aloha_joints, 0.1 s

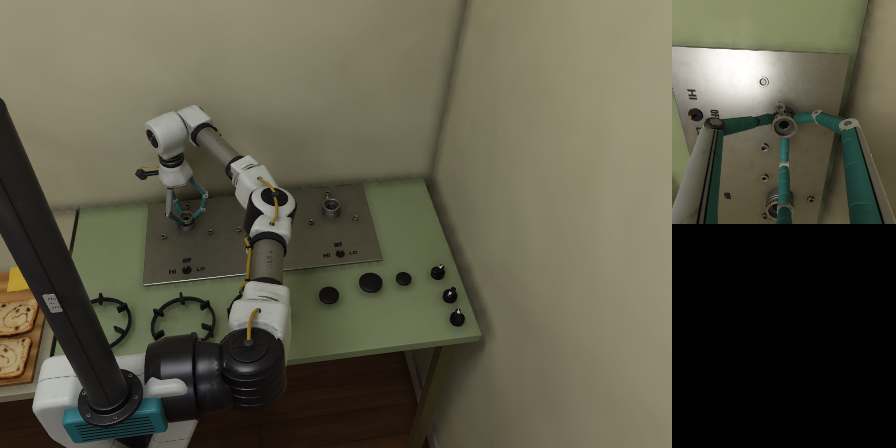R joints 85 13 -75 47 -105 94 -120, 698 -39 43, 0 0 -100, 89 -46 1, 33, tips 0 -22 198, 20 12 198, -20 12 198. Torso joints 338. Base. Camera -444 -243 1227, 66 -12 -74, -15 -99 3
[1.477, 0.225, -1.313, 0.823, -1.835, 1.637, -2.095, 0.19, 0.000, -0.022, 0.198, 0.020, 0.012, 0.198, -0.020, 0.012, 0.198, 0.338, 0.000, 0.000, 0.000]

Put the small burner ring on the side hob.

[1.475, 0.221, -1.317, 0.821, -1.839, 1.635, -2.093, 0.10, -0.001, 0.004, 0.190, -0.018, -0.008, 0.181, 0.023, -0.011, 0.175, 0.337, 0.000, 0.000, 0.000]
